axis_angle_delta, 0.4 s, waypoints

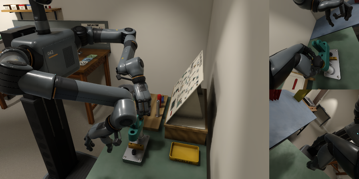R 497 -281 172, -9 11 -99, -98 -18 7, 56, tips 17 11 123, 27 83 125, 6 83 125, -13 40 67. L 568 -22 193, 1 0 -100, -66 75 0, 28, tips 21 -26 123, 26 -78 125, 6 -63 123, -14 -43 56. Base. Camera 865 -738 742, -36 80 -48, 92 39 -4

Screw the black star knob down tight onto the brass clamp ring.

right position: 0.1 0.1 0.0; gripper: 5.6; thumb: 0.0 0.0 0.0; index: 0.0 0.0 0.0; middle: 0.0 0.1 0.0; ring: 0.0 0.0 0.0
left position: 0.0 -0.1 0.0; rotation: -0.86 0.50 -0.07 0.1; gripper: 1.3; thumb: -0.6 -2.5 -0.9; index: -0.1 1.9 -0.4; middle: 0.0 0.4 -0.2; ring: 0.0 0.0 0.0
